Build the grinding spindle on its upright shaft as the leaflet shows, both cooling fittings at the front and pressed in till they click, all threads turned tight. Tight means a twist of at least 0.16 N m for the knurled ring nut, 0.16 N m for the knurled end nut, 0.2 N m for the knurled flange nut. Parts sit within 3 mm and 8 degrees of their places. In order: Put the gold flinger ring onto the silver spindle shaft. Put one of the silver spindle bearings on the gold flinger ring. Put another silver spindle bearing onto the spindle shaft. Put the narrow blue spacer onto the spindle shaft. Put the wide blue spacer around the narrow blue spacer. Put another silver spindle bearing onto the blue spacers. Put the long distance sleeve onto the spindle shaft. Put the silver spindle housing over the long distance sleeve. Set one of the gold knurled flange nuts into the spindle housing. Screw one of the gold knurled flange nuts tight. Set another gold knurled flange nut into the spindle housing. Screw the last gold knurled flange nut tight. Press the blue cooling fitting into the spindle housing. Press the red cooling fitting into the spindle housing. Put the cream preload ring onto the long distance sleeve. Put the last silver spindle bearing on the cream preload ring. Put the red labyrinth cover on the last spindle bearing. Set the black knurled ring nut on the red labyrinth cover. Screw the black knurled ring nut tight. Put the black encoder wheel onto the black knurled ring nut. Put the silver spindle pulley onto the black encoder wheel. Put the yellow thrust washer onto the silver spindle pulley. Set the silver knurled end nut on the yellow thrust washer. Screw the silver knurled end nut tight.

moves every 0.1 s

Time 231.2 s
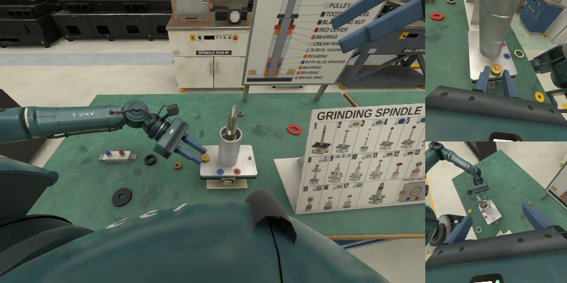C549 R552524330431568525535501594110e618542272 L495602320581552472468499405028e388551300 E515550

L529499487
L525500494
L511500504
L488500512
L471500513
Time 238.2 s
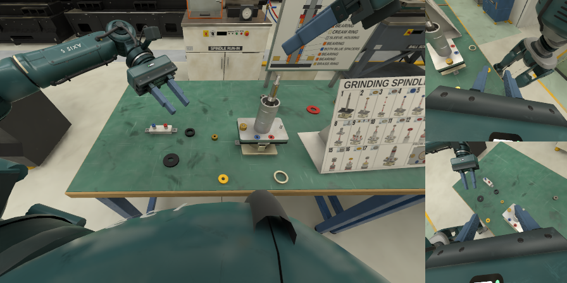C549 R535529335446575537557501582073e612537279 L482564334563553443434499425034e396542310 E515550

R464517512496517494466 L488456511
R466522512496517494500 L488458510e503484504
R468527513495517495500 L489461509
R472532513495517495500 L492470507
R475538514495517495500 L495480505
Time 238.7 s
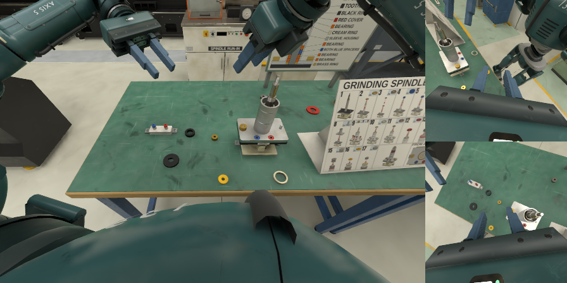C549 R518544342468584544580500559044e598533289 L476544339563553443434498425034e398535312 E515550

R478542515496517497500 L498490503
R481545514497517498500
R485547514499517499500e479519509 L500500500
R488548514501516500500e483523506
R491549515502516500500e485523504
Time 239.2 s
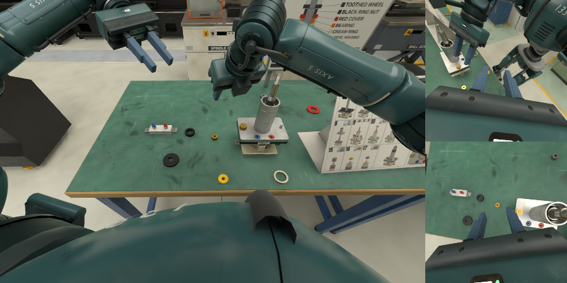C549 R509569350484585550595499531044e586541295 L476542340563553443434498425034e399534313 E515550

R493548515504517501500e484524503
R494550514506517501500
R495549513507516501500
R497549513508516500500
R498549513508516499500
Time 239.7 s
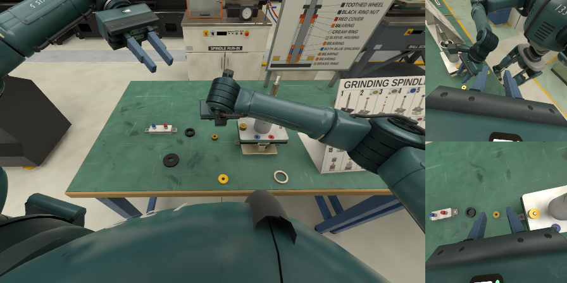C549 R506596358501578562600499500044e576555296 L476542340563553443434498425034e398534313 E515550

R498549512507514499500
R498545510506512500500e479513500
R499534506504508500500e485501502
R500521504503504500500e490495503
R500512501501502500500e494497502
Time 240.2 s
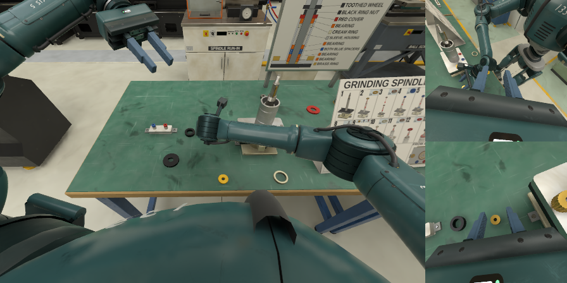C549 R505615362511573567599499484044e567561296 L476542340563553443434498425034e398534313 E515550

R500507500
hold
R500501500
hold
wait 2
R496506501501500499500
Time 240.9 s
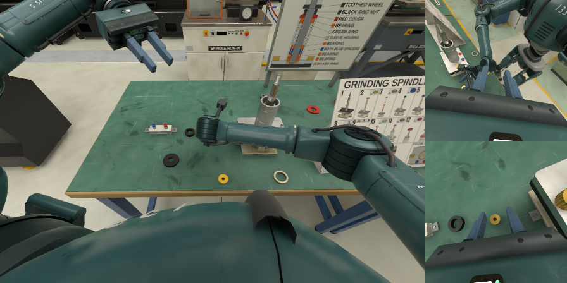C549 R505616362512573567599499484044e566561296 L476542340563553443434498425034e398534313 E515550

R493511501501499499500
R494512500
R499510500501499500500
R500506500
hold
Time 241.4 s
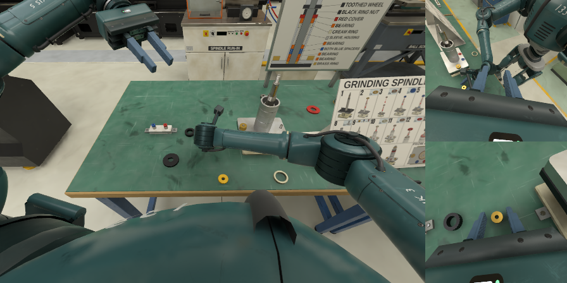C549 R503621362511572568599499485044e564564295 L476542340563553443434498425034e398534313 E515550

R500500500
R500500500500500500477
hold
hold
hold
hold
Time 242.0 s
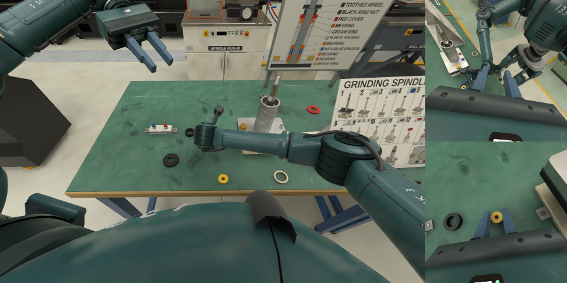C549 R503622363511572568599499485025e564564295 L476542340563553443434498425034e398534313 E515550

hold
R500500500500500500494
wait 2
R500482500
R500464499
R503455494499495500500
R507453489499490500500
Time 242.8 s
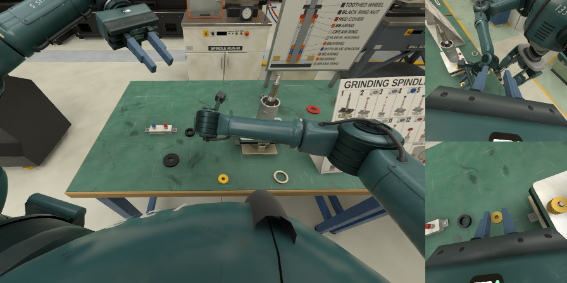C549 R504606361508572568600499490025e568557297 L476542340563553443434498425034e399534313 E515550

R511455484500486500500
R514460480500483500500
R520465477500482500500e547476489
R527470474499482500500
R533477472499482500500
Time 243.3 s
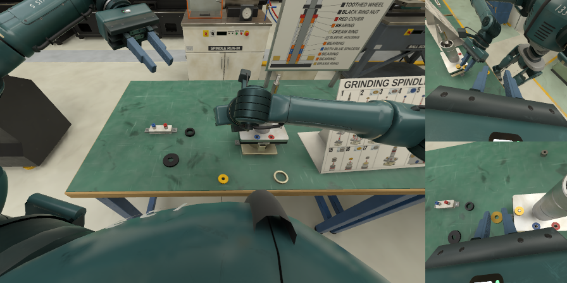C549 R515587348486573567598499522025e592545292 L476542340563552443434498425034e398534313 E515550

R538483471500483500500
R542489474500485500500e553490460
R545494479499487500500e548489456
R548500486499488500500e542494453
R549505494499490500500e535497454
